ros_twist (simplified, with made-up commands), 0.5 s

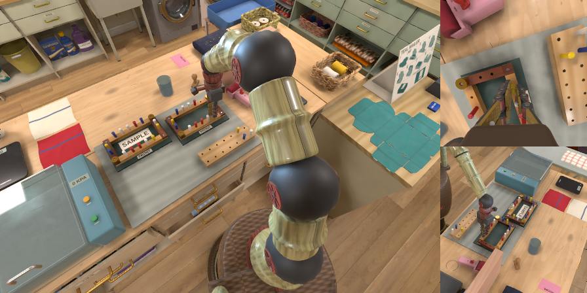R 673 62 74, 0 0 -100, -99 -15 0, 10. Camera 45 178 841, 49 -12 -86, -22 -97 0

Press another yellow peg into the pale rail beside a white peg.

twist: {linear: {x: -0.006, y: -0.001, z: -0.025}, angular: {x: 0.00, y: 0.00, z: 0.00}}
gripper: {position: 0.000}
